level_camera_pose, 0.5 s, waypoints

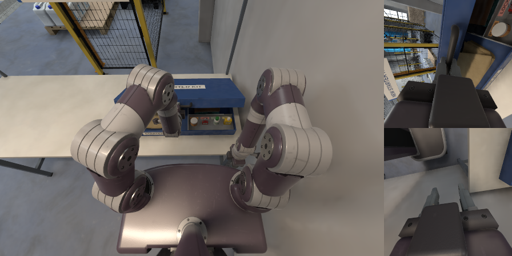R 208 781 218, 0 100 -1, -1 1 100, 50. L -79 656 476, 1 49 87, 1 87 -49, 14. Base. Head 0 62. Camera 1747, 0 88 47, 100 0 0
R552695304500600499499501600050 L480664369501549587501587451014 B500500500 E500500

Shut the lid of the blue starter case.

R552695305500600499500501600050 L480680361500558581500581442010
